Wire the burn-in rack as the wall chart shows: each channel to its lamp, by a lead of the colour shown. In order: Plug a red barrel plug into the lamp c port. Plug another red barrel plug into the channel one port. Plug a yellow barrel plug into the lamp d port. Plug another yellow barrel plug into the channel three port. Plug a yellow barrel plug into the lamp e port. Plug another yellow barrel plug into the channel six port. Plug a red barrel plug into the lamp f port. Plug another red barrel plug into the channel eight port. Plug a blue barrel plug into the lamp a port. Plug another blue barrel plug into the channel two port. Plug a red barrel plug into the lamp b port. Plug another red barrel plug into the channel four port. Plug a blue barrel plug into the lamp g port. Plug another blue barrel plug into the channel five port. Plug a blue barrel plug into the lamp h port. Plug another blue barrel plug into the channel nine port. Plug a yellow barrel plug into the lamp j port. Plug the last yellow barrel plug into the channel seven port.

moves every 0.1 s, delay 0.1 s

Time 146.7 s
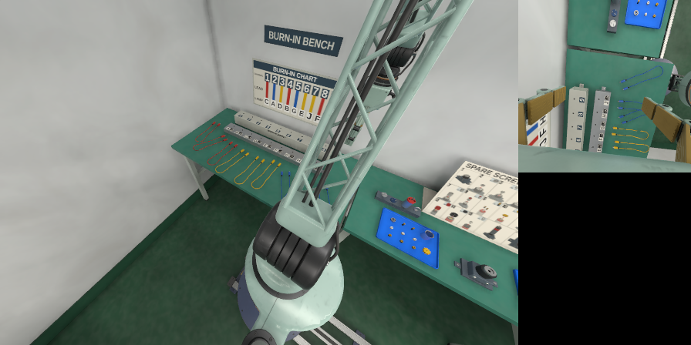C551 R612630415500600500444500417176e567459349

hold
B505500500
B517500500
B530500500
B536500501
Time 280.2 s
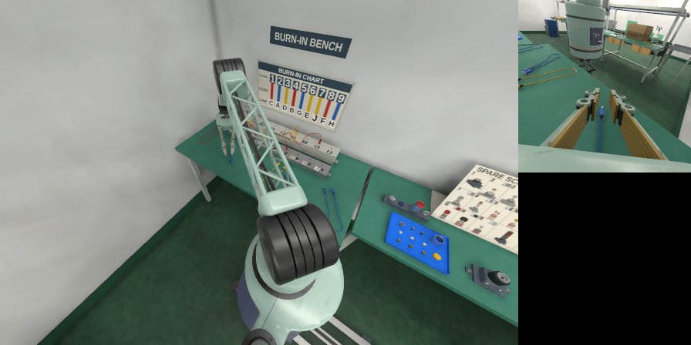C551 R452691445511546412401500487026e470576434

R500508500
hold
hold
hold
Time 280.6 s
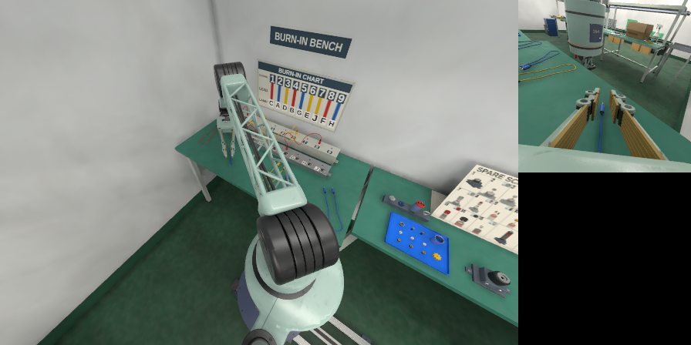C551 R452693445511546412401500487026e470577434

hold
hold
R501500499
hold
hold
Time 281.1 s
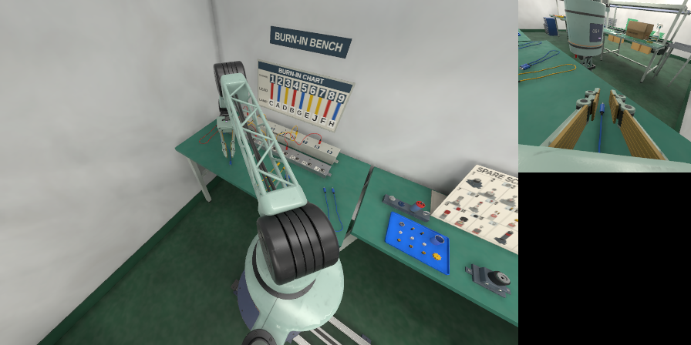C551 R452693445511547412401500487026e470576434

hold
R500509501500499500500
R499517501500498500500
R499521500
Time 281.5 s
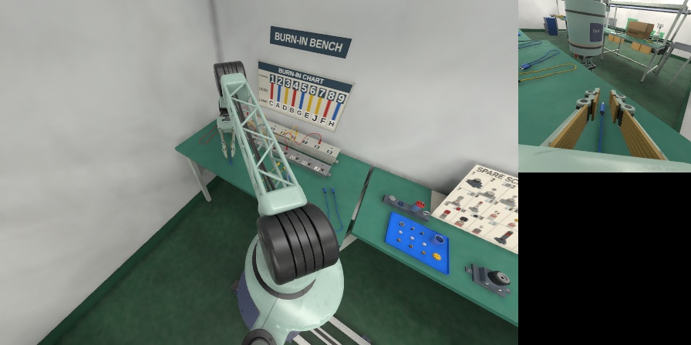C551 R452697445512547412401500486026e469580434

R499518500
R500515500500500500500
R500511500
R500507500
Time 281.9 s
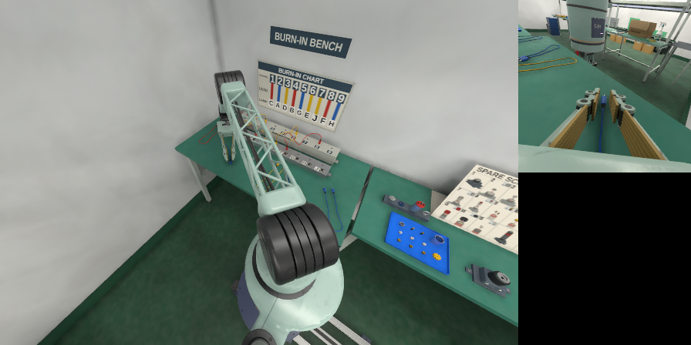C551 R452703445513546412401500486026e469587435

R500505500
hold
hold
hold
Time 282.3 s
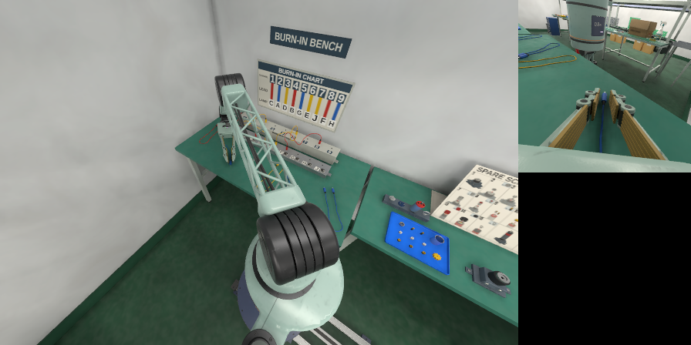C551 R452705445513546412401500486026e469588435

R500500500500500500474
hold
hold
hold
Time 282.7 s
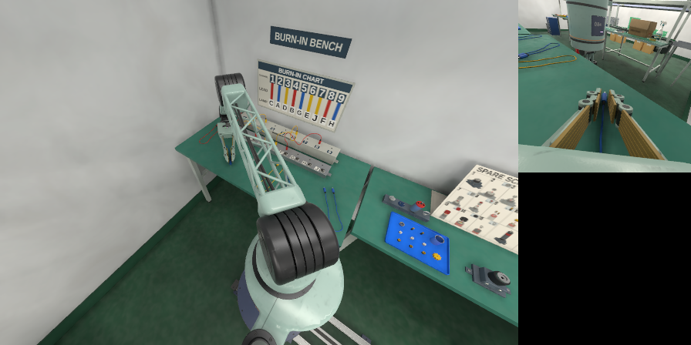C551 R452705445513546412401500486013e469588435

hold
hold
R501494502
R501485507
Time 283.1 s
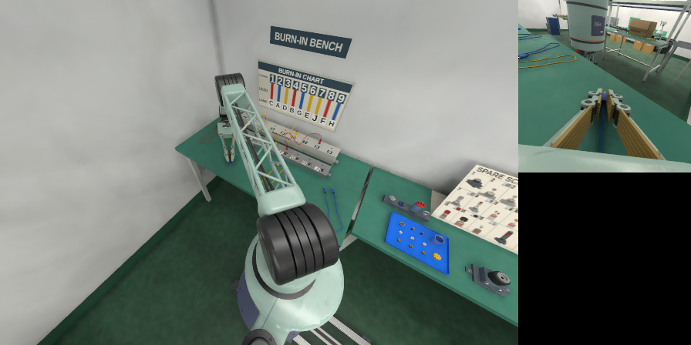C551 R452704446513546412401500486012e469587435

R502473515501499500500
R504462522502499500500
R506457527504498500500
R509458531507496501500
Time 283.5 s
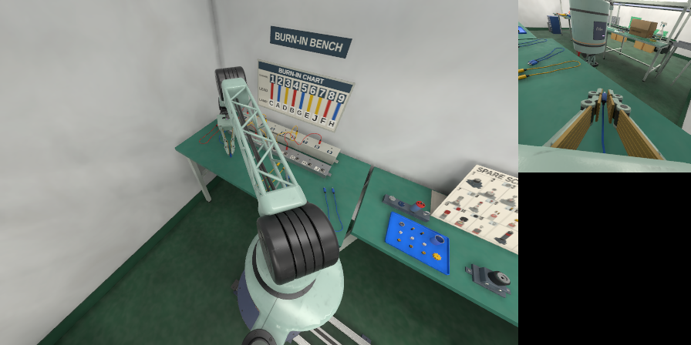C551 R454689455513550414401500484012e471578435

R510462533509495502500
R512464534512494502500
R513466534515493503500
R513469533517491503500
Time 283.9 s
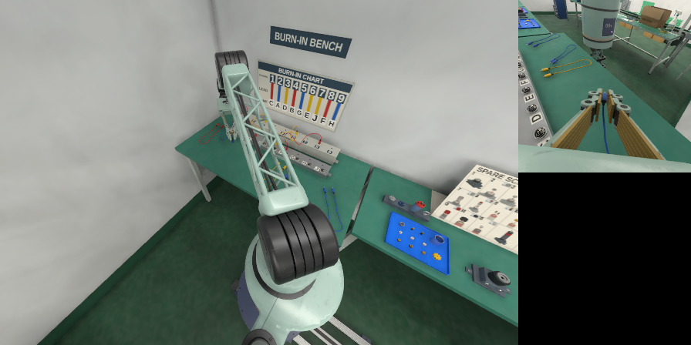C551 R459673469517564425403499477012e474562433

R513473533517491504500
R514476533517492504500
R516478533518492505500
R516479533518492506500
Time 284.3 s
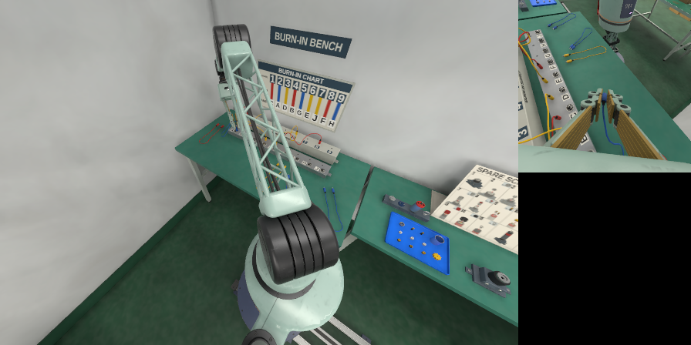C551 R465662483520581444406499465012e477543428

R516481533518492506500
R517483534518492507500
R518485533518492507500
R519487533517492508500
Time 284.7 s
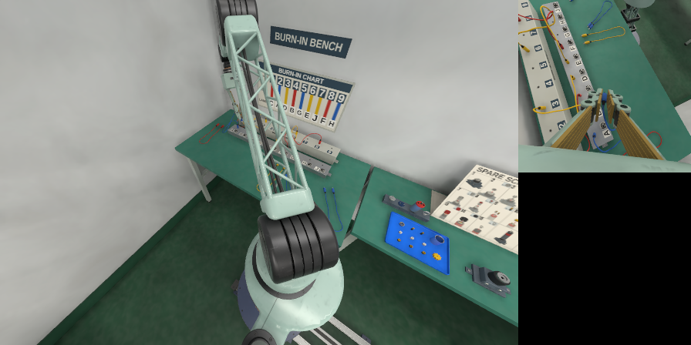C551 R473654499515594470412499453012e484525422

R519489532517492508500
R520490532517493509500
R519491530517493510500
R519493530516492510500
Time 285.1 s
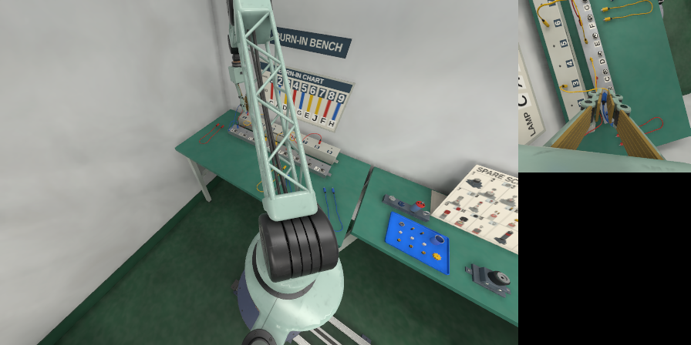C551 R480650511506599490417499445012e494512417

R519495528516492510500
R519497527515493511500
R518499525515493512500
R518500524515493512500
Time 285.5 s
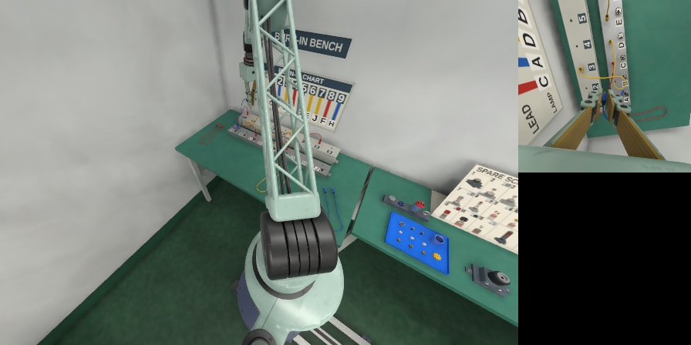C551 R488649523491599510424500435012e506505413

R518502523514493513500
R518503523513493513500
R517505522512494512500
R514506517509495509500
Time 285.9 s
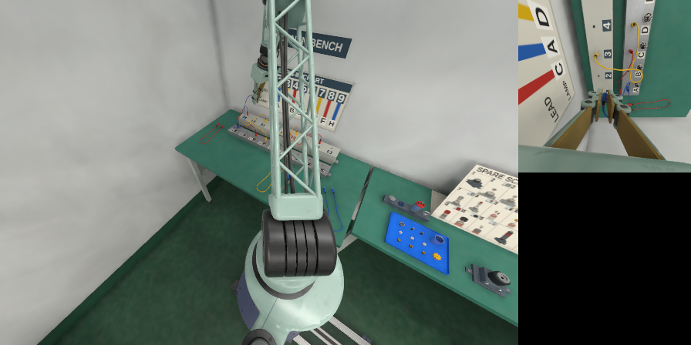C551 R496650534472592526432500427012e518505414

R510507512507497506500
R505507507504499504500
R502505503
R501503501501500501500
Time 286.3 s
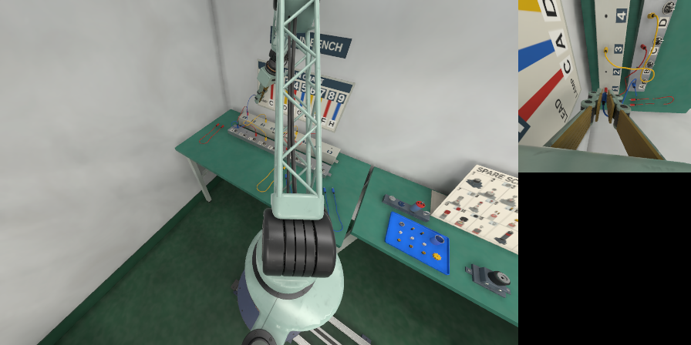C551 R498652537466589530433500426012e523507416

R500501500
hold
hold
hold
R500511500
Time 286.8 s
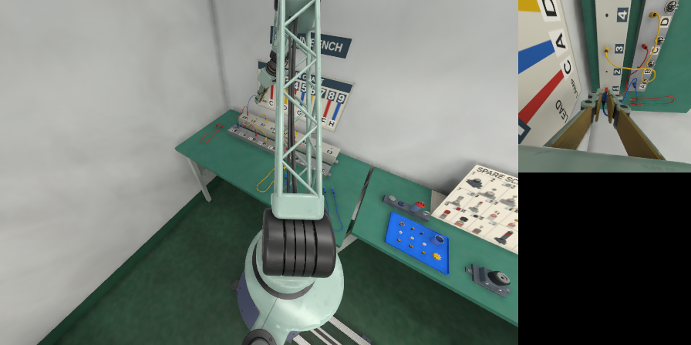C551 R498652537466589530433500426012e524508416

R500522500
R499536500
R500543499
R500541501
